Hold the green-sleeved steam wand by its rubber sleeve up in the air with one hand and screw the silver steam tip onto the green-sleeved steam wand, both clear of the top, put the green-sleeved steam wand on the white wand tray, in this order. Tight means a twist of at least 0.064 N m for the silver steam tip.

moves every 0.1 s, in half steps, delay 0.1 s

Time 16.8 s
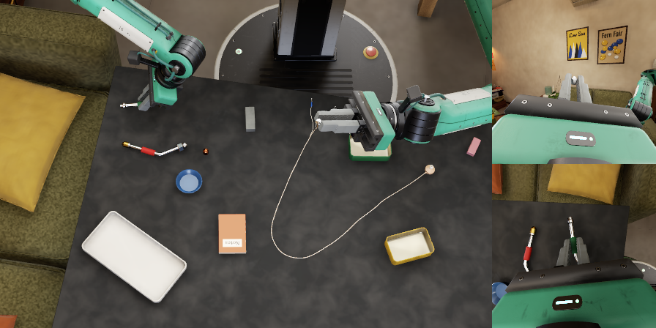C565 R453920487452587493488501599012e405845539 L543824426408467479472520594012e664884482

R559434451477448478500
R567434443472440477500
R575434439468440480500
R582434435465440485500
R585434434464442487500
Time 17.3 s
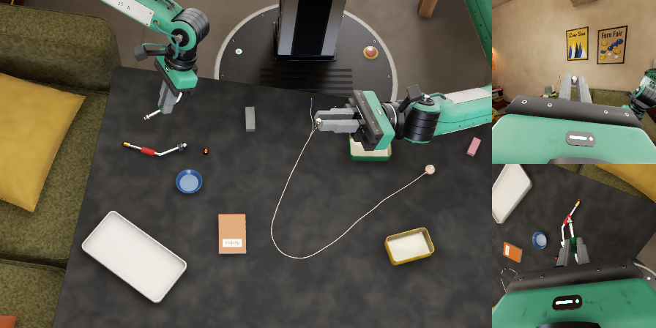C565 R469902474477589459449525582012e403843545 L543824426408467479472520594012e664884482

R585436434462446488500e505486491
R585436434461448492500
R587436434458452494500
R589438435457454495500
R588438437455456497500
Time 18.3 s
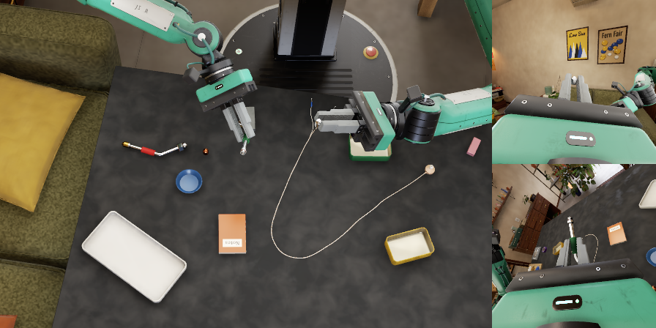C565 R514869439544534417420556481012e409839528 L543824426408467479472520594012e664884482

R585440448435466499500
R577444454434470499500
R563452465438478498500e537598446
R552460474443482495500e540608458
R543464482447486494500e543616467
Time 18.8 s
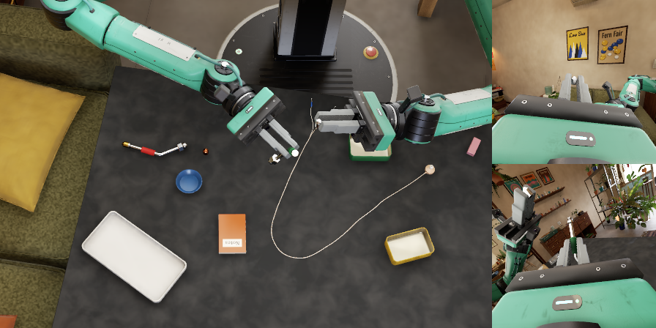C565 R535854425566487426432531433012e417856511 L543824426408467479472520594012e664884482

R531472487452490494500e547612475
R522476490456494493500e542582479
R518478495458494494500e537542474
R516480501456494493500
R513482504458496494500
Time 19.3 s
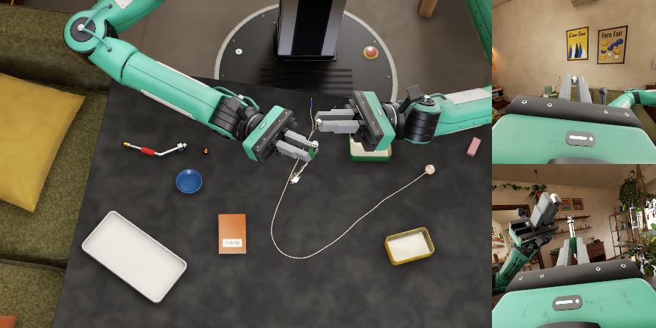C565 R542846421570454445440502420012e428877504 L543824426408467479472520594012e664884482

R507486504470498495500
R505490506482498497500
R501494504490500499500
R501496504496500499500
R501498502
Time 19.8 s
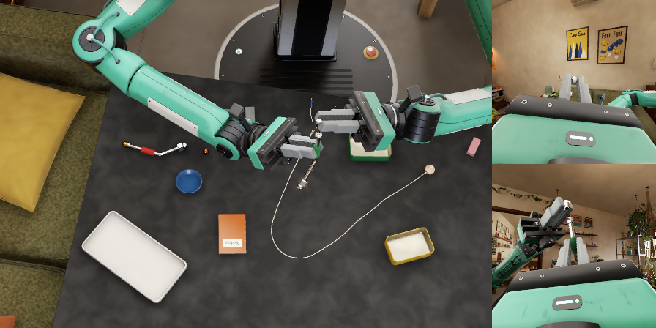C565 R544843422569440460441485420012e432878500 L543824426408467479472520594012e664884482

hold
hold
L502502501
L502508499
L503508497
L503506497498500499500
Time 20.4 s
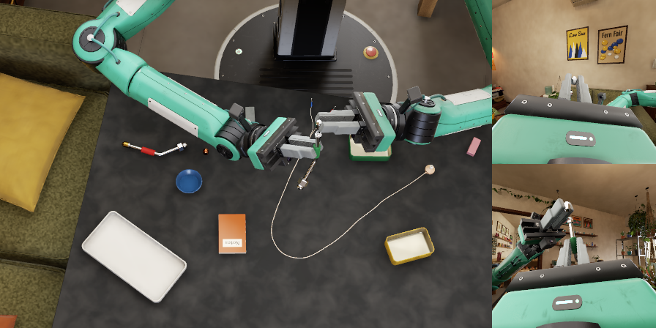C565 R544843422569440460441486420012e432878500 L543825426408467479472520594012e664885482

L502504499
L502504501
L502504501
L502506501
L502508501
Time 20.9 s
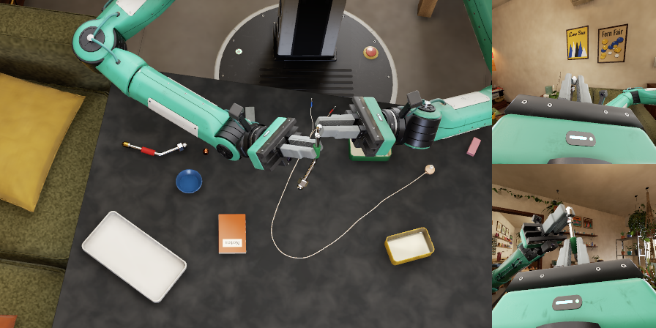C565 R544843422569440460441486420012e432878500 L543827425408467480472521594012e663887483

L502508501
L501502502500508500500
L501500502501518496500
L499500502502528494500
L499500502500536492500
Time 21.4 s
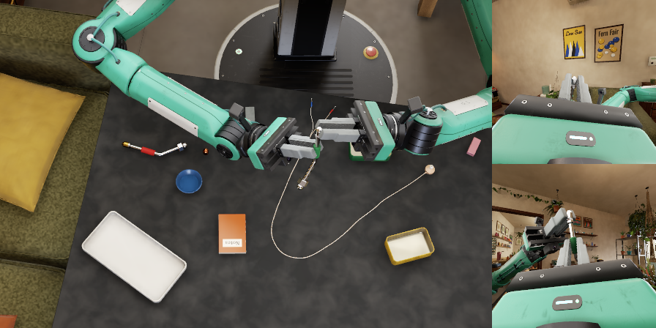C565 R544844422569440460441486420012e432878500 L544828424406468485478521595012e660889483

L499500502500544492500
L501498502501548490500
L501500504503550490500
L501498504503550490500
L501500502501550490500
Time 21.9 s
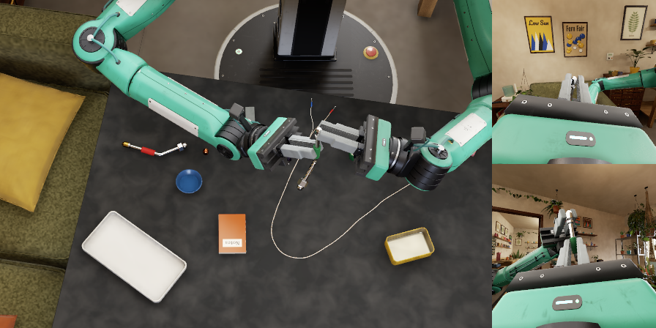C565 R544844422569440459441486421012e432878500 L544828424406476525520520596012e649882476

L501498502501550490500
L501500502501546490500
L501500504501540490500
L503498505500532494500
L503498505499522496500
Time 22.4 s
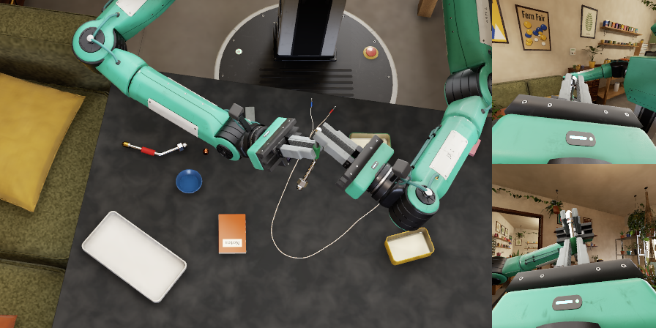C565 R544844422569440459441486421012e432878500 L543828424424483562561515578012e629865469

L503496503499512498500
L503494503
hold
L503496505
hold
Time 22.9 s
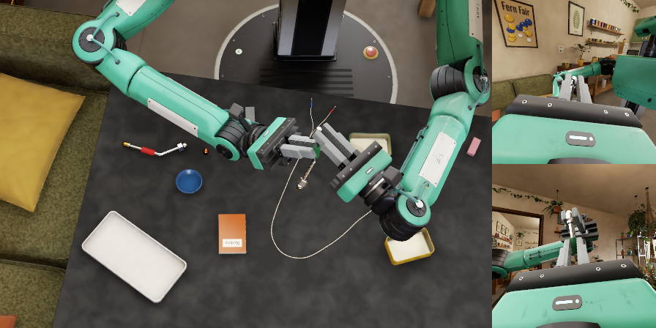C565 R544843422569440460441486420012e432878500 L543828424431485570569514571012e621858468

hold
hold
hold
L503496503500500500520
hold
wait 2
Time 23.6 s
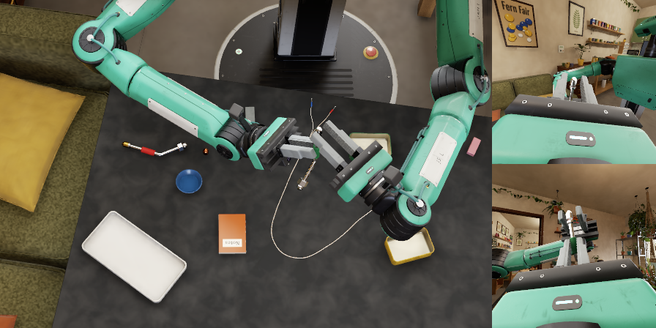C565 R544844422569440460441486420012e432878500 L543828424430485570569513571032e621858468

L501498504495498494500
L501500504487498488500
L503498505477496478500
L503500505468494467500
L503500505460492459500
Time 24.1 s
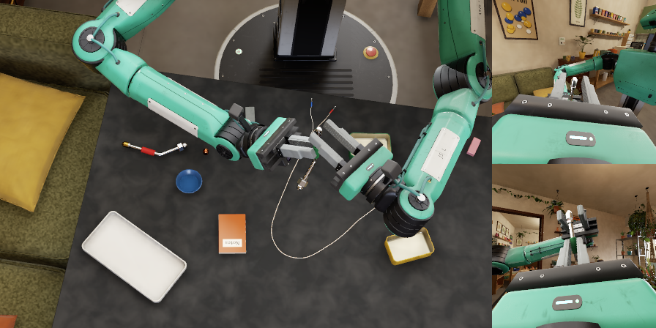C565 R544844422569440460441486420012e432878500 L543828424428498570569513571032e622854467

L501500504454492453500
L501500504449492449500
L503500503449490449500
L504502501449490449500
L504502501449490449500
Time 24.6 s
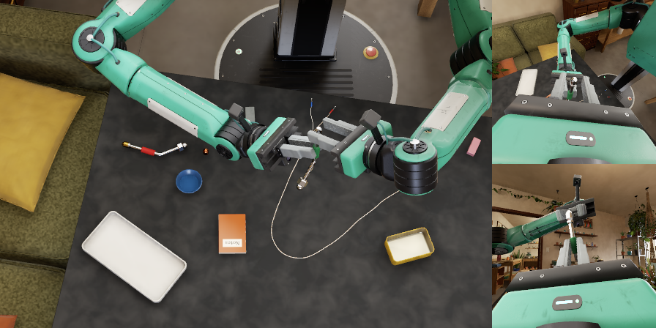C565 R544843422569440460441486420012e432878500 L543829425435555553569513571032e626833468

L501500502453484448500
L502498501461474444500
L504498501464464445500e478438518
L504498501463458449500
L504500501462456453500
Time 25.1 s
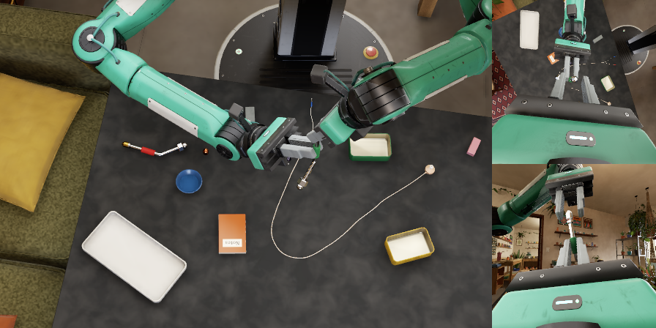C565 R544843422569440460441486420012e432878500 L543829424468594514560508580032e625814473

L504498501460454454500
L504498501468444467500
L503496503481426492500
L504498501493420510500
L504498501498430514500
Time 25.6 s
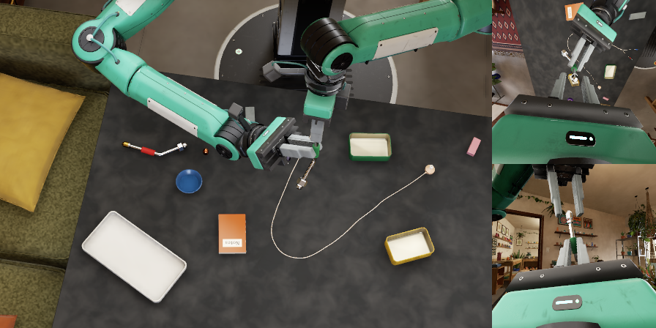C565 R544843422569440460441486420012e432878500 L543829424503598480516519597032e620801479

L503498503499448510500
L501498504500466508500
L501498504499482504500
L503498503499492502500
hold
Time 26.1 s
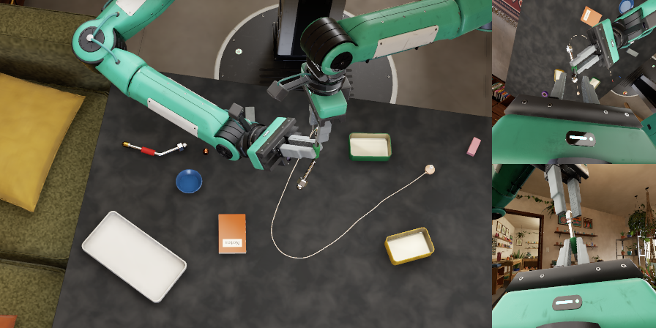C565 R544843422569440460441486420012e432878500 L543829424503598480473520594032e620800479

hold
hold
L503500503500500500491
L503502503500500500468
L503502503
